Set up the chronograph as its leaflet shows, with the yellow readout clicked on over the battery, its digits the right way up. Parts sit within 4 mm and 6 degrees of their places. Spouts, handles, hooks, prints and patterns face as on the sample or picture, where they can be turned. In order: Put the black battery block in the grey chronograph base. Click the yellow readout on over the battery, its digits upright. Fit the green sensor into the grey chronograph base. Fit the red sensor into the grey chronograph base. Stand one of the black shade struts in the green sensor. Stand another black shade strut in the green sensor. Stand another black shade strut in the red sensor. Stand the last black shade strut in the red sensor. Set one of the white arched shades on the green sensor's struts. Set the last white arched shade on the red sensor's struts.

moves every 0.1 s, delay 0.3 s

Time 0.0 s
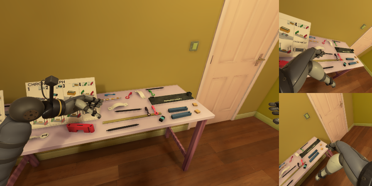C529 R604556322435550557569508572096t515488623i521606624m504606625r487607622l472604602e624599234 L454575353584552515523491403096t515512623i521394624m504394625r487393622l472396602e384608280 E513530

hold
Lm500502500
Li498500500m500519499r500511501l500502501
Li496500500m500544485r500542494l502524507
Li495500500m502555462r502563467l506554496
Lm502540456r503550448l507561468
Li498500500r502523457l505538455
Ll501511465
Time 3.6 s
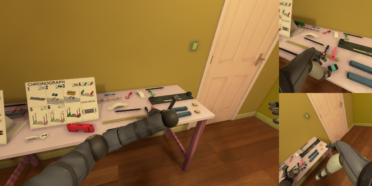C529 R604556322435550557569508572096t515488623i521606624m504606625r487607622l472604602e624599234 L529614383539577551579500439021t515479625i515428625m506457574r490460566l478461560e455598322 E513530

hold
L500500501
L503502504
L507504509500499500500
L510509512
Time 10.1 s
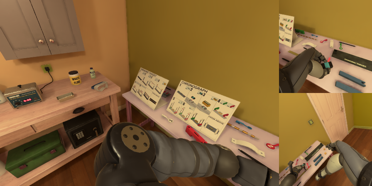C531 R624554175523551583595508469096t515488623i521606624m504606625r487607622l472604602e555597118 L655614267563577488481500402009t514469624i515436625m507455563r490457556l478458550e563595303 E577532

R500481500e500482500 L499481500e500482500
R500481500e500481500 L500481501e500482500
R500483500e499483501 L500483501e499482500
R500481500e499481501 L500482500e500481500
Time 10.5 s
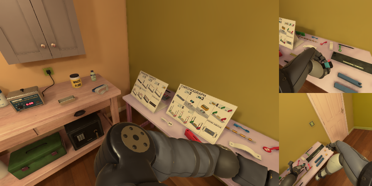C531 R624554174523550583595508469096t515488623i521606624m504606625r487607622l472604602e555597118 L655614267563577488481500402009t515469624i515436625m507455563r490457556l478458550e563594303 E577532

R499479501e500479500 L500479500e500479500
R499478501e500479500 L500477500e500479500
R500479500e500479500 L499478500e500479500
R500479500e500480500 L499480500e500479500
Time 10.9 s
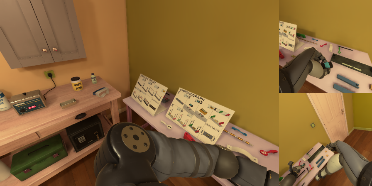C531 R624554174523550583595508469096t515488623i521606624m504606625r487607622l472604602e555597118 L655615268563577488481500402009t515469624i515436625m507455563r490457556l478458550e562595303 E577532

R500480500e500480500 L500480500e500479500
R500479500e500480500 L500479500e500479500
R500479500e500480500 L500479500e500479500
R499480500e499480500 L500480500e500480500
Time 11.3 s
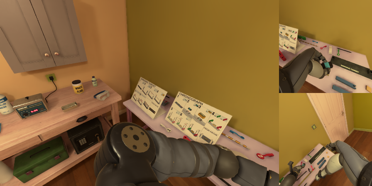C531 R624554174523550583595508469096t515488623i521606624m504606625r487607622l472604602e555597118 L655615267563577488481500402009t515469624i515436625m507455563r490457556l478458550e563595303 E577532

R499480500e499481500 L500480500e500480500
R500480500e500480500 L499480500e500480500
R500480500e500480500 L499480500e500480500
R500482500e499482501 L500482500e499481500
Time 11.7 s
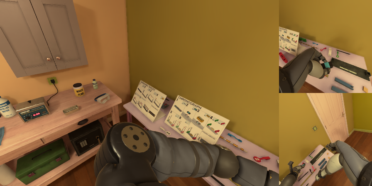C531 R624554174523550583595508469096t515488623i521606624m504606625r487607622l472604602e555597118 L655615267563577488481500402009t515469624i515436625m507455563r490457556l478458550e563595303 E577532

R499486501e497486502 L500486500e499482500
R499490501e498490501 L500490500e499488500
R500494500e499494500 L500494501e500494500
hold
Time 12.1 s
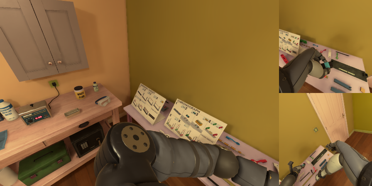C531 R624554174523550583595508469096t515488623i521606624m504606625r487607622l472604602e555598118 L655615267563577488481500402009t515469624i515436625m507455563r490457556l478458550e562595303 E577532

hold
hold
hold
hold
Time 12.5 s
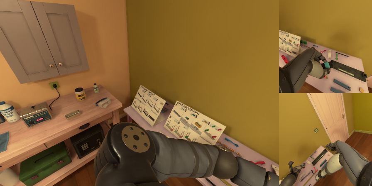C531 R624556174523550583595508469096t515488623i521606624m504606625r487607622l472604602e554599118 L655617267563577488481500402009t515469624i515436625m507455563r490457556l478458550e562596303 E577532

B500500498
B500500493
B500500487
B500500480
B500500474
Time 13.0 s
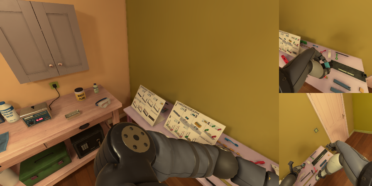C531 R624556174523550583595508469096t515488623i521606624m504606625r487607622l472604602e554599118 L655616267563577488481500402009t515469624i515436625m507455563r490457556l478458550e562595303 E577532

R499500498 L499499498 B500500468
B500500463
B500500458
B500500452
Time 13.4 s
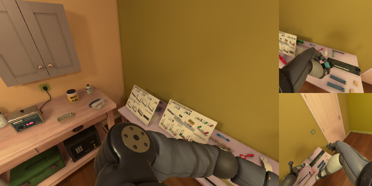C531 R624556174523550583595508469096t515488623i521606624m504606625r487607622l472604602e555599119 L655616267563577488481500402009t515469624i515436625m507455563r490457556l478458550e561595304 E577532

L500499499 B500500447
R499499499 B500500443
L500499499 B500500439
B500500434
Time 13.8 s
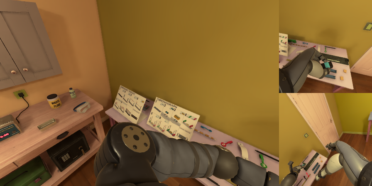C531 R624556174523551583595508469096t515488623i521606624m504606625r487607622l472604602e556599119 L655616267563577488481500402009t515469624i515436625m507455563r490457556l478458550e561595304 E577532

B500500430
B500500427
B500500425
B500500422
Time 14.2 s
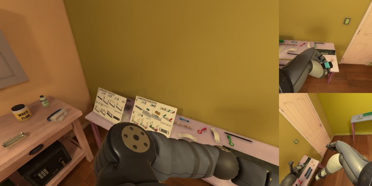C531 R624556174523550583595508469096t515488623i521606624m504606625r487607622l472604602e557599120 L655616267563577488481500402009t515469624i515436625m507455563r490457556l478458550e560595304 E577532

B500500420
B500500418
L499499499 B500500417
B500500416
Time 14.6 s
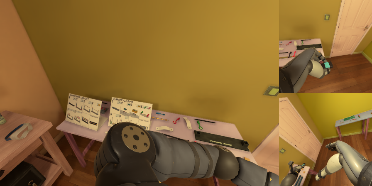C531 R624556174523550583595508469096t515488623i521606624m504606625r487607622l472604602e557599120 L655616267563577488481500402009t515469624i515436625m507455563r490457556l478458550e560595305 E577532

R499500499 B500500416
B500500416
B500500417
R499499501 B500500418
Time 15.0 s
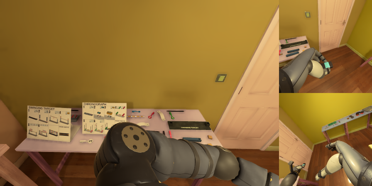C531 R624556174523550583595508469096t515488623i521606624m504606625r487607622l472604602e557599120 L655616267563577488481500402009t515469624i515436625m507455563r490457556l478458550e560595305 E577532

B500500419
B500500421
B500500424
B500500427
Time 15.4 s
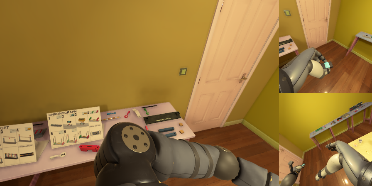C531 R624556174523550583595508469096t515488623i521606624m504606625r487607622l472604602e557599120 L655616267563577488481500402008t515469624i515436625m507455563r490457556l478458550e560595305 E577532

L500500501 B500500431
B500500434
B500500438
L499499501 B500500443
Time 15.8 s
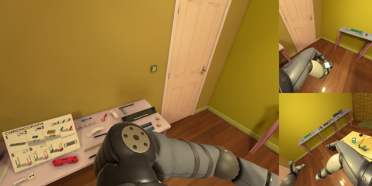C531 R624556174523550583595508469096t515488623i521606624m504606625r487607622l472604602e557599120 L655616267563577488481500402009t515469624i515436625m507455563r490457556l478458550e560595304 E577532

R500500501 B500500448
B500500452
B500500457
L499500501 B500500463
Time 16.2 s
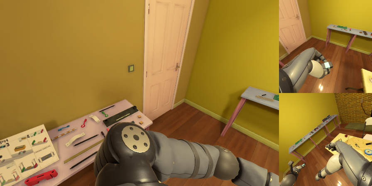C531 R624556174523550583595508469096t515488623i521606624m504606625r487607622l472604602e556599120 L655616267563577488481500402008t515469624i515436625m507455563r490457556l478458550e561595304 E577532

B500500469
R500499502 L500500502499500500500 B500500475
B500500480
B500500486
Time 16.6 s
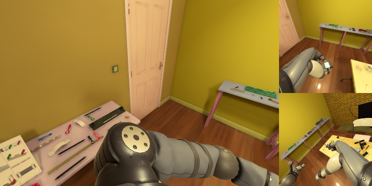C531 R624556174523550583595508469096t515488623i521606624m504606625r487607622l472604602e555599119 L655616267563577488481500402009t515469624i515436625m507455563r490457556l478458550e561595303 E577532

R500500502 L499500501 B500500493
R500500501 B499500498
B494500500
B486500501
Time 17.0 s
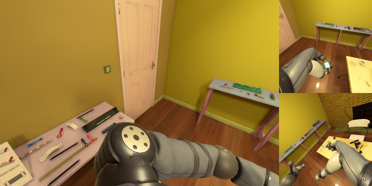C531 R624556174523550583595508469096t515488623i521606624m504606625r487607622l472604602e554599118 L655616267563577487481499402009t515469624i515436625m507455563r490457556l478458550e562596303 E577532

B478500501
B471500500
B464500500
L498498500 B458500500
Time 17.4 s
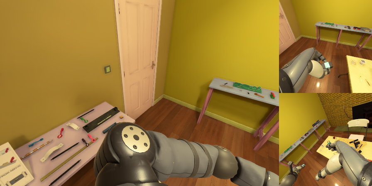C531 R624556174523551583595509469096t515488623i521606624m504606625r487607622l472604602e554599118 L654617267563577487481499402008t515469624i515436625m507455563r490457556l478458550e562596303 E577532

B452500500
B447500500
B442500500
B438500500
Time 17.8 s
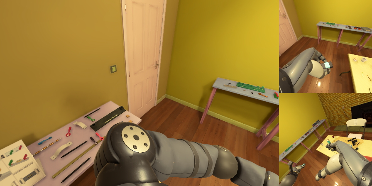C531 R624556174523550583595509469096t515488623i521606624m504606625r487607622l472604602e556599119 L654616267563577487481499402008t515469624i515436625m507455563r490457556l478458550e564596303 E577532

B435500500
B432500500
B430500500
B430500501
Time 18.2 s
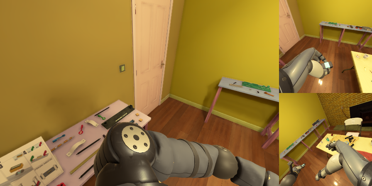C531 R624556174523550583595508469096t515488623i521606624m504606625r487607622l472604602e557599119 L655616267563577487481499402008t515469624i515436625m507455563r490457556l478458550e566596304 E577532

B430500501
B431500500
Lt500489497 B432500500
B434500500
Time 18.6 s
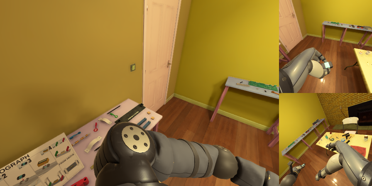C531 R624556174523550583595508469096t515488623i521606624m504606625r487607622l472604602e558599119 L655616267563577487481499402008t515469624i515436625m507455563r490457556l478458550e566596304 E577532

B438500500
B442500500
B447500500
B452500500
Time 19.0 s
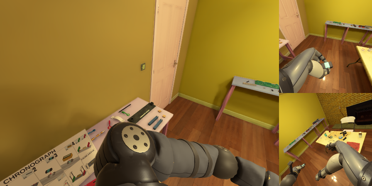C531 R624555174523550583595508469096t515488623i521606624m504606625r487607622l472604602e558599119 L655616267563577487481499402008t514469624i515436625m507455563r490457556l478458550e566596304 E577532

B458500500
B464500500
B471500500
B478500500
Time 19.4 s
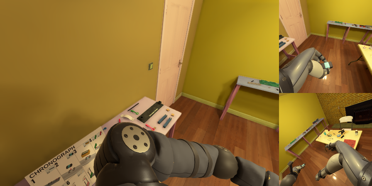C531 R624555174523550583595508469096t515488623i521606624m504606625r487607622l472604602e557599119 L655616267563577487481499402008t514469624i515436625m507455563r490457556l478458550e565596303 E577532

B486500500
B493500500
hold
hold
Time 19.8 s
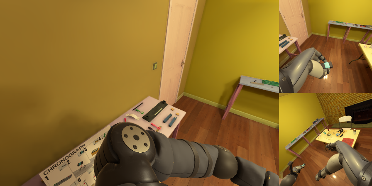C531 R624555174523550583595508469096t515488623i521606624m504606625r487607622l472604602e556599118 L655616267563577487481499402008t514469624i515436625m507455563r490457556l478458550e564596303 E577532

B499500500
B497500500
B495500500
B495500500
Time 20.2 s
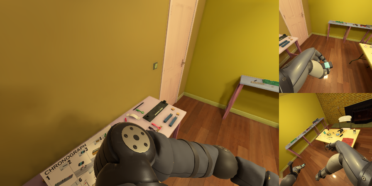C531 R624556174523551583595509469096t515488623i521606624m504606625r487607622l472604602e553599118 L654617267563577487481499402008t514469624i515436625m507455563r490457556l478458550e562596303 E577532

B495500500
Lt502489497 B494500500
B493500500
B492500500
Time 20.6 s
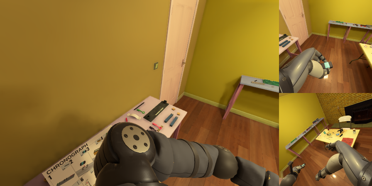C531 R624555174523550583595508469096t515488623i521606624m504606625r487607622l472604602e555599118 L655616267563577487481499402008t514469624i515436625m507455563r490457556l478458550e563596303 E577532

B492500500
B491500500
B490500500
B490500500
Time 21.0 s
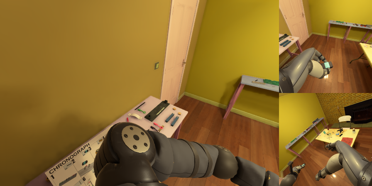C531 R624556174523550583595508469096t515488623i521606624m504606625r487607622l472604602e554599118 L655616267563577487481499402008t514469624i515436625m507455563r490457556l478458550e562596303 E577532

B490500500
B490500500
B490500500
B490500500
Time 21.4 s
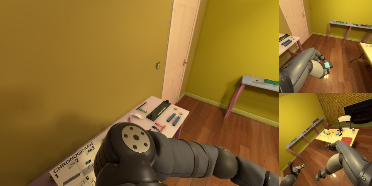C531 R624556174523550583595508469096t515488623i521606624m504606625r487607622l472604602e554599118 L655616267563577487481499402008t514469624i515436625m507455563r490457556l478458550e563596303 E577532

B489500500
B489500500
B490500500
B490500500
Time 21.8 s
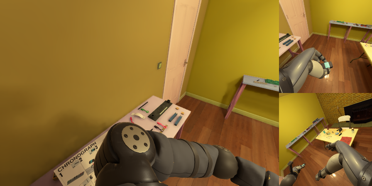C531 R624556174523550583595508469096t515488623i521606624m504606625r487607622l472604602e555599118 L655616267563577487481499402008t514469624i515436625m507455563r490457556l478458550e563596303 E577532

B490500500
B490500500
B491500500
B492500500
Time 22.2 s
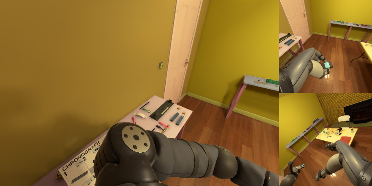C531 R624556174523550583595508469096t515488623i521606624m504606625r487607622l472604602e555599118 L655616267563577487481499402008t514469624i515436625m507455563r490457556l478458550e563596303 E577532

B492500500
B493500500
B494500500
B494500500
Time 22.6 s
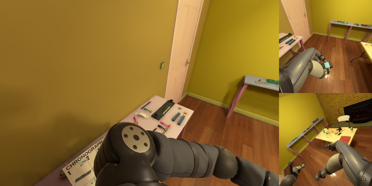C531 R624556174523550583595508469096t515488623i521606624m504606625r487607622l472604602e554599118 L655616267563577487481499402008t514469624i515436625m507455563r490457556l478458550e562596303 E577532

B495500500
B496500500
B497500500
B497500500
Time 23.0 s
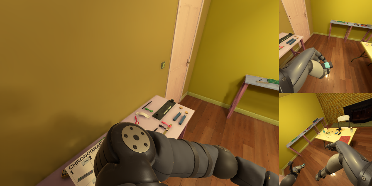C531 R624556174523550583595508469096t515488623i521606624m504606625r487607622l472604602e554599118 L655616267563577487481499402008t514469624i515436625m507455563r490457556l478458550e562596303 E577532

hold
hold
hold
hold
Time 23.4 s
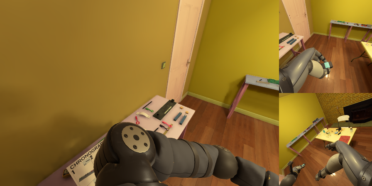C531 R624556174523550583595508469096t515488623i521606624m504606625r487607622l472604602e554599118 L655616267563577487481499402008t514469624i515436625m507455563r490457556l478458550e562596303 E577532

hold
hold
hold
hold
hold
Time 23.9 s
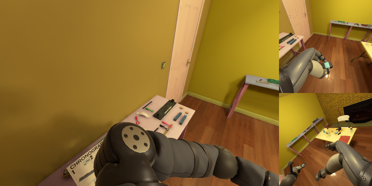C531 R624556174523550583595508469096t515488623i521606624m504606625r487607622l472604602e554599118 L655616267563577487481499402008t514469624i515436625m507455563r490457556l478458550e562596303 E577532

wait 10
B500500504
B500500513
B500500526
R500500503 L500500502 B500500540
L500500504 B500500551
B500500560
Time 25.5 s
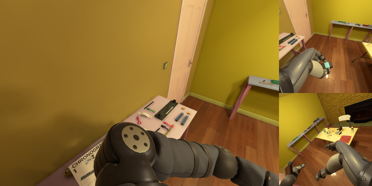C531 R624556174523550583595508469096t515488623i521606624m504606625r487607622l472604602e553599118 L655616268563577487481500402008t514469624i515436625m507455563r490457556l478458550e563596303 E577532

R500499502 L499500502 B500500566
B500500571
B500500574
B500500575
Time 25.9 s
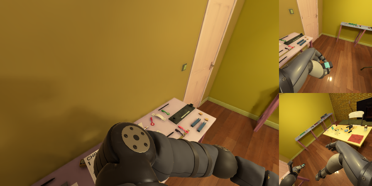C531 R624556175523550583595508469096t515488623i521606624m504606625r487607622l472604602e551599116 L655616268563577487481499402008t514469624i515436625m507455563r490457556l478458550e564596301 E577532

B500500572
B500500567
B500500561
B500500553
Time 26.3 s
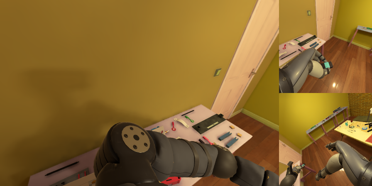C531 R624556175523550583595508469096t515488623i521606624m504606625r487607622l472604602e551598116 L654616268563577487481499402008t514469624i515436625m507455563r490457556l478458550e564596301 E577532

B500500542
B500500529
R499500498 L500499498 B500500517
R499500497 L500499497
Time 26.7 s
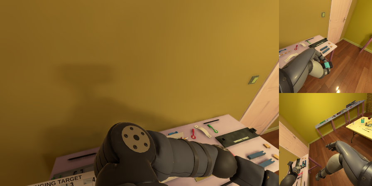C531 R624556175523551583595508469096t515488623i521606624m504606625r487607622l472604602e552598117 L654616268563577487480499402008t514469624i515436625m507455563r490457556l478458550e563596302 E577532

hold
hold
L500500500
hold
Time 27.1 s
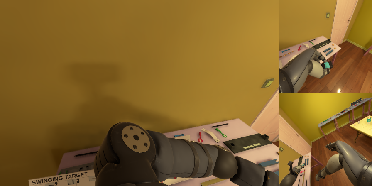C531 R624556174523550583595508469096t515488623i521606624m504606625r487607622l472604602e554599118 L655616267563577487480499402008t514469624i515436625m507455563r490457556l478458550e562596303 E577532

hold
hold
hold
Le499504497
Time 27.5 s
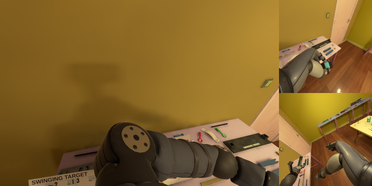C531 R624556174523550583595508469096t515488623i521606624m504606625r487607622l472604602e554599118 L655616267563577487481499402008t514469624i515436625m507455563r490457556l478458550e562596303 E577532

Lt503489497e495513490
Le491520484
Le490522480
Le490521478
Le490518476
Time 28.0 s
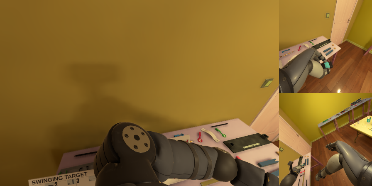C531 R624556174523550583595508469096t515488623i521606624m504606625r487607622l472604602e554599118 L655616267563577487480499402009t515469624i515436625m507455563r490457556l478458550e560601299 E577532

L500499500e489516475
Le489514473
Le491511477
L500500500t500489497
